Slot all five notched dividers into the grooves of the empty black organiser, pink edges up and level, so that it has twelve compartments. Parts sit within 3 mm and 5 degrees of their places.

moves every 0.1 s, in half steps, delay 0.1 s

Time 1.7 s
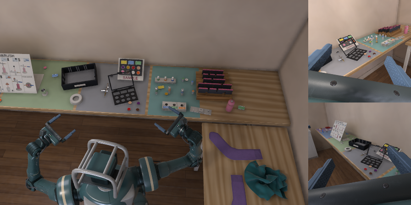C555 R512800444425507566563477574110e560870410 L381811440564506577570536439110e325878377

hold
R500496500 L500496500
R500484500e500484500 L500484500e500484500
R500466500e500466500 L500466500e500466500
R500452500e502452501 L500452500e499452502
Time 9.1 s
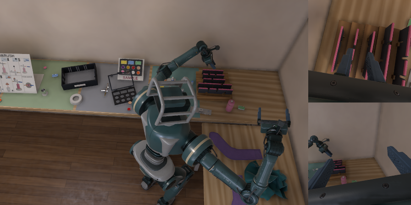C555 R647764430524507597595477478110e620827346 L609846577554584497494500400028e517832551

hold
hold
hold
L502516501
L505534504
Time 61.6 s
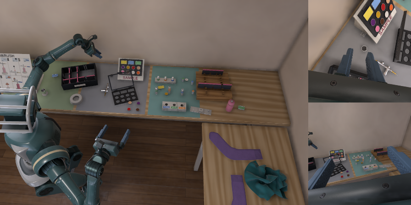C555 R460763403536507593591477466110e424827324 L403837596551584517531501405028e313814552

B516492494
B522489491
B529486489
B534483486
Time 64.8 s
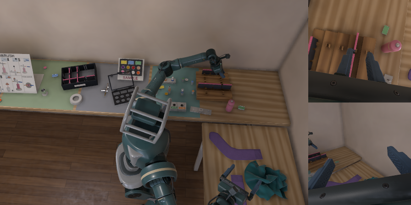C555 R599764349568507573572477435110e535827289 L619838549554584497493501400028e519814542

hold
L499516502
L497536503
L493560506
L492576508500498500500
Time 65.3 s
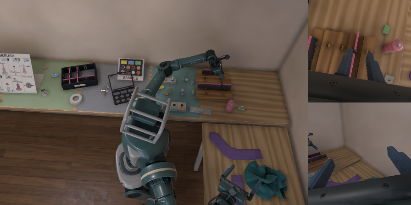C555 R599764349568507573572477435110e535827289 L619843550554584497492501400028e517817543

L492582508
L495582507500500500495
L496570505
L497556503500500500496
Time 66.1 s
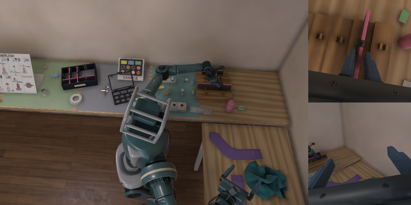C555 R599764349568507573572477435110e535827289 L617869551554584497493501400019e513826544

hold
L501500498500500500481
L500500500
hold
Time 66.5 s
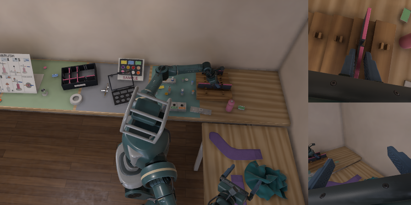C555 R599764349568507573572477435110e535827289 L617869551554584497493501400010e513826544

hold
hold
hold
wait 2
L500484500
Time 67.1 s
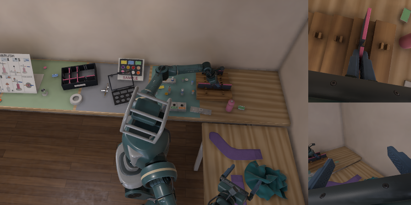C555 R599764349568507573572477435110e535827289 L617869551554584497493501400005e513826544

L500466500
L498444499
L493430501500502500500
L476420505500510500500
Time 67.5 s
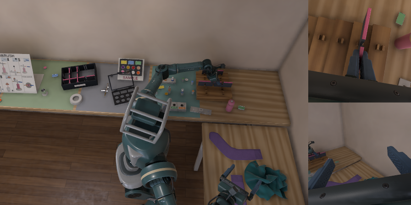C555 R599764349568507572572477434110e535827289 L617858551554584497493501400005e513822544

L456422507499518502500
L434438513501526503500
L422456515501532503500
L418472515501534503500
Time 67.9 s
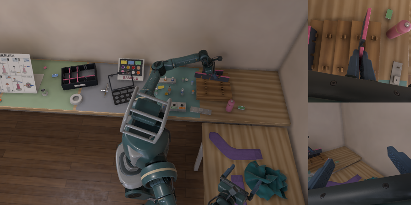C555 R599764349568507573572477435110e535827289 L604845554551585488476502403005e504818547

L418482515500534504500
L425492514500530504500
L434496511501526503500
L450498510501520503500
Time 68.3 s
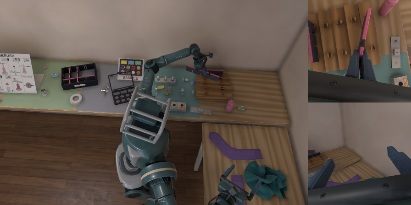C555 R599764349568507573572477435110e535827289 L588843557546586478455502411005e494817550

L466500508499514502500
L483500504499508502500
hold
hold
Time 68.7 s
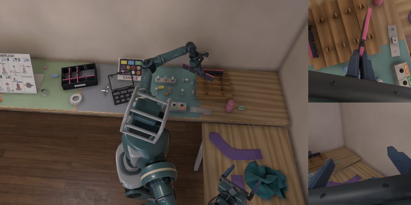C555 R599764349568507573572477435110e535827289 L583843558543587475449501414005e491817550

hold
B499500501
B495503506
B488507515
B479512526
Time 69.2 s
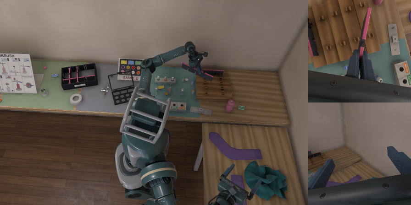C555 R599764352567507574573477436110e535827291 L579843560543587476450501413005e486817551

B470517537
B462521546
B455524555
B449526563
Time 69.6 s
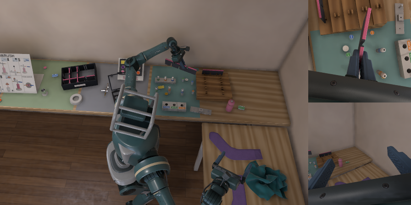C555 R589764372557507582581477446110e534827303 L542843576546587482462501407005e452817555

B444528569
B441530572
B439531575
B438531576
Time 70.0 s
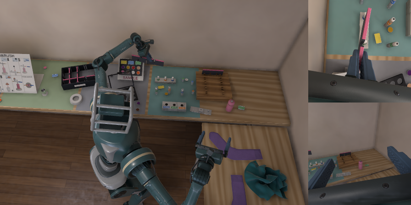C555 R567764402538507592591477464110e529827322 L478843591549587492483501402005e395817550

B438531575
B440530573
B444528569
B448526564
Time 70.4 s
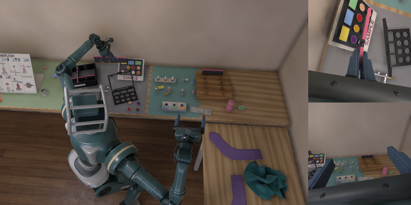C555 R540763426517507598596477485110e520827340 L412843591550587503505501400005e340817534

B454524557
B461521549
B469517539
B477513529
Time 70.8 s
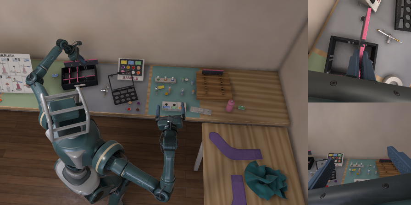C555 R518763439502507600597476499110e512827351 L367843583549587510519501402005e304817516

B486508518
B494503508
hold
hold
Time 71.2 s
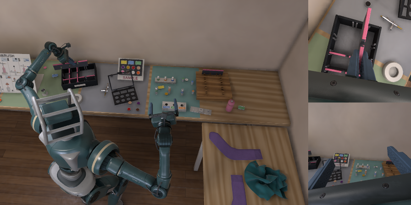C555 R514764441499507600597477503110e510827354 L358843580548587512523501403005e297817511

hold
hold
hold
hold
L507504514
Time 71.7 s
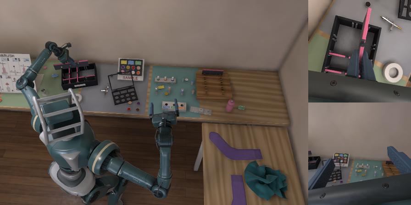C555 R514764441499507600597477503110e510827354 L358842581548587512523501403005e297817511

L513512527500502500500
L518534534500504500500
L518556534
L513570525
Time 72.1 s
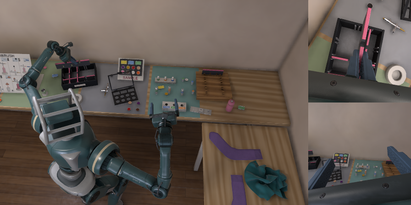C555 R514764441499507600597477503110e510827354 L361847586548587511521501402005e303819515

L507570514
L502556505
L502540501
L500520500500502500500
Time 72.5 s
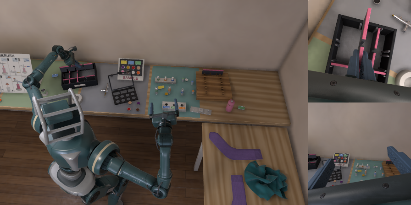C555 R514764441499507600597477503110e510827354 L362861589548587511521501402005e304823515

L500506500
hold
hold
hold
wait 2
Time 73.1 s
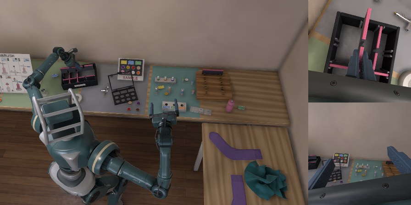C555 R514764441499507600597477503110e510827354 L362862589548587511520501402005e304823516

L502498501
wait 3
L500502500
L500506500
L498510499
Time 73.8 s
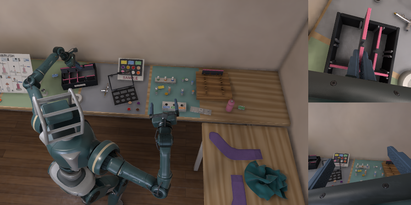C555 R514764441499507600597477503110e510827354 L363862589548587511520501402005e304823516

L498512499
L500512500
L503512499
L504510500
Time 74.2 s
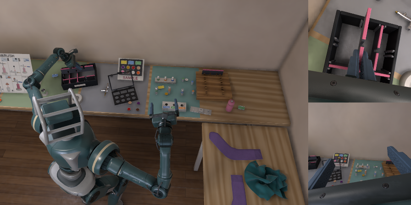C555 R514764441499507600597477503110e510827354 L362865589548587511520501402005e304824515

L504510502
L502510501
L500512500501500498500
L498512499502500496500
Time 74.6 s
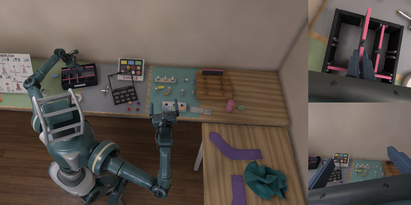C555 R514764441499507600597477503110e510827354 L363867589548587511520501402005e304824515

L498510499502500496500
L498510499502500496500
L498510499502500496500
L498512499
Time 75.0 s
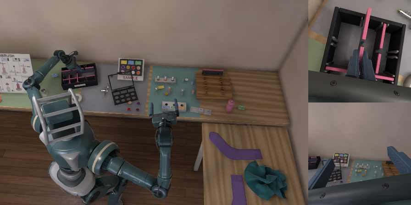C555 R514764441499507600597477503110e510827354 L363869589551585511520501402005e303825514

L500510500
L500512500
L500512500
L500512500
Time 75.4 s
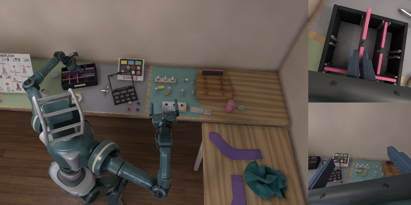C555 R514764441499507600597477503110e510827354 L363872589551585512520502402005e303826514

L500512500
L500512500
L500510500
L500510500
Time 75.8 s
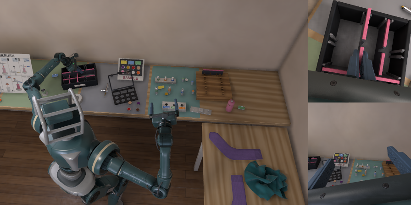C555 R514764441499507600597477503110e510827354 L363874589551585512520502402005e303827514

L500512500
L500512500
L500512500
L500512500
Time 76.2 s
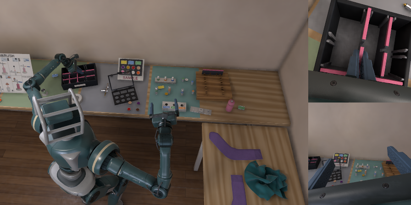C555 R514764441499507600597477503110e510827354 L363877589551585512520502402005e303828514

L500512500
L500508500
hold
hold
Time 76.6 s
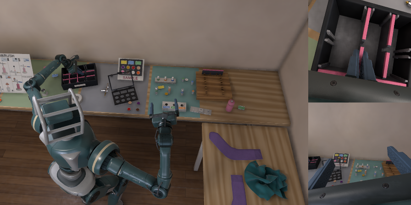C555 R514764441499507600597477503110e510827354 L363879589552585512520501402005e303828514

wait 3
L497502501
hold
hold
L500502500500500500510
hold
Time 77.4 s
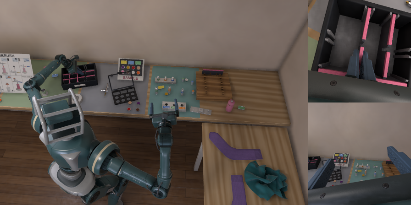C555 R514764441499507600597477503110e510827354 L362879589552585512520501402006e303828514

hold
hold
hold
hold
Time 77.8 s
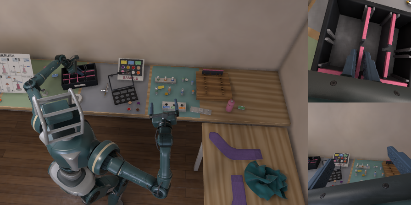C555 R514764441499507600597477503110e510827354 L362879589552585512520501402015e303828514

hold
hold
L502498501
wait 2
L500498500500500500507
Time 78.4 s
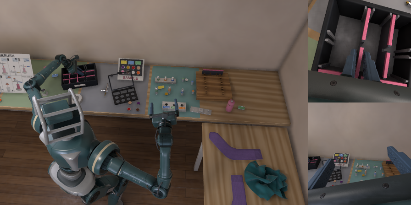C555 R514764441499507600597477503110e510827354 L363879589552585512520501402015e303828514

L500484500
L500466500
L500442500
L501424498500498500500
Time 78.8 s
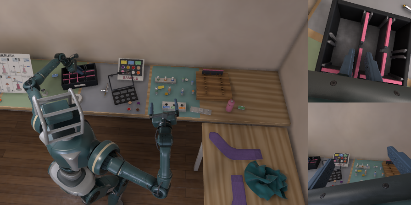C555 R514764441499507600597477503110e510827354 L363872589552585512520502402022e303826514

L508410492499496502500
L514408487498494504504
L528424479497488507500
L538446472496484509500
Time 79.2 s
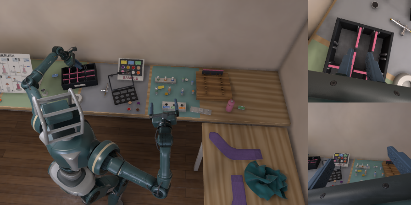C555 R514764441499507600597477503110e510827354 L366854586549586514525501403026e302821515

L537470474496484509500
L526488480497488507500
L514498488
L504502495500498500503
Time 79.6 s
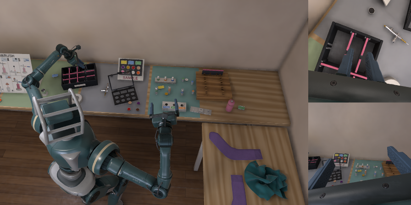C555 R514764441499507600597477503110e510827354 L371850582543589516534501406026e303820516

hold
hold
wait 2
B502499498
B507496494
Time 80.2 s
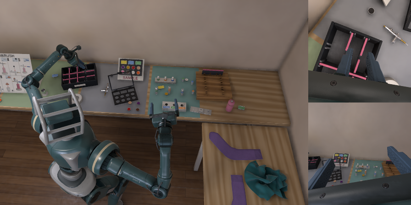C555 R514764441499507600597477503110e510827354 L372850582543589517534501406029e303820516

L502500501 B514492487
B521488480
B528484473
B535479466
